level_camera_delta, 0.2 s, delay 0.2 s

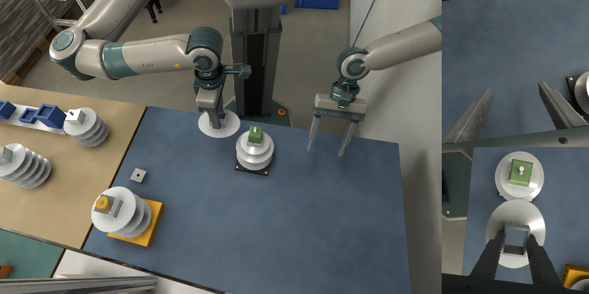R -68 613 421, 0 100 0, -21 0 -98, 39. L 257 695 342, -12 87 -49, -97 0 24, 80. Camera 875, -9 88 46, 100 10 0

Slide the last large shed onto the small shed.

R605492485500503500490 L501500500500500500500
